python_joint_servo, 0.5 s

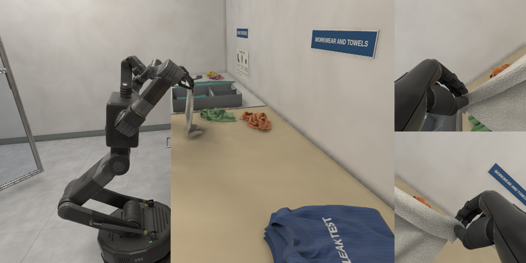R joints 146 11 -87 118 67 -100 105, 430 43 1118, 55 -1 -83, 83 0 55, 0, tips 15 45 121, 20 62 126, 4 58 126, -13 53 122, -27 54 110. L joints 154 84 -99 131 77 -64 44, 453 292 1118, 55 -10 -83, -82 15 -55, 0, tips 15 -39 125, 21 -54 126, 5 -54 126, -12 -47 121, -28 -49 109. Torso joints 164. Base. Camera 175 -1475 1458, 17 91 -37, 98 -21 -6
right.servo_j([2.556, 0.196, -1.524, 2.065, 1.168, -1.739, 1.824])
right.gripper.move(0.000)
right.move_thumb(0.015, 0.045, 0.121)
right.move_index(0.020, 0.062, 0.126)
right.move_middle(0.004, 0.058, 0.126)
right.move_ring(-0.013, 0.053, 0.122)
right.move_little(-0.027, 0.054, 0.110)
left.servo_j([2.680, 1.466, -1.725, 2.286, 1.349, -1.119, 0.770])
left.gripper.move(0.000)
left.move_thumb(0.015, -0.039, 0.125)
left.move_index(0.021, -0.054, 0.126)
left.move_middle(0.005, -0.054, 0.126)
left.move_ring(-0.012, -0.047, 0.121)
left.move_little(-0.028, -0.049, 0.109)
torso.move(0.164)
base.move(0.000, 0.000, 0.000)

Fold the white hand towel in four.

right.servo_j([2.640, 0.256, -1.501, 1.990, 1.071, -1.713, 1.676])
right.move_thumb(0.019, 0.068, 0.108)
right.move_index(0.020, 0.042, 0.118)
right.move_middle(0.005, 0.048, 0.121)
left.servo_j([2.599, 1.352, -1.529, 2.180, 1.284, -1.091, 0.817])
left.move_thumb(0.020, -0.076, 0.105)
left.move_index(0.019, -0.032, 0.116)
left.move_middle(0.005, -0.043, 0.121)
torso.move(0.165)
